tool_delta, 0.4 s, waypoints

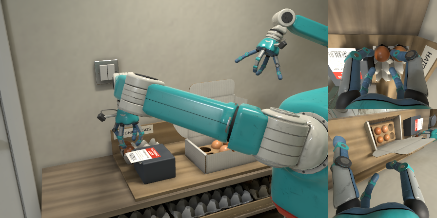R 350 218 1110, -46 87 -19, -73 -25 63, 126, tips 0 -90 114, 20 0 123, 0 92 112, -20 0 123. L -137 426 953, 1 100 1, -92 0 39, 51, tips 0 32 123, 32 0 123, 0 -32 123, -33 0 123. Camera 1387, -1 31 95, 100 3 0

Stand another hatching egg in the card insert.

R500500500t500500500i501500500m500500500r500500500 L500500531499501500499t500500500i500500500m500499501r500500500
